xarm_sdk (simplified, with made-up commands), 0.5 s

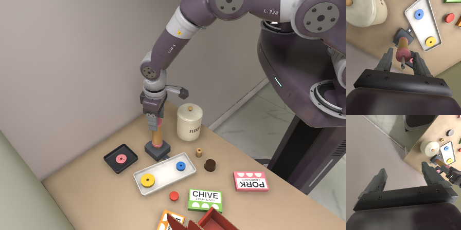R 333 -246 406, 0 0 -100, 0 100 0, 94. L 499 28 178, 0 0 -100, 36 93 0, 54. Base. Camera 488 588 783, -5 -69 -72, -100 6 1
right.set_servo_cartesian([332.7, -245.9, 405.9, 179.9, -0.1, -180.0])
right.set_gripper_position(850)
left.set_servo_cartesian([498.7, 28.3, 177.8, 179.9, 0.0, 159.1])
left.set_gripper_position(486)
base.move(0.0, 0.0, 0.0)

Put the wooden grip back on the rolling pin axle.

right.set_servo_cartesian([332.8, -246.0, 405.8, 179.9, -0.1, -180.0])
left.set_servo_cartesian([489.4, 29.4, 230.1, 179.8, 0.1, 158.6])
left.set_gripper_position(386)
base.move(0.0, -0.1, 0.0)
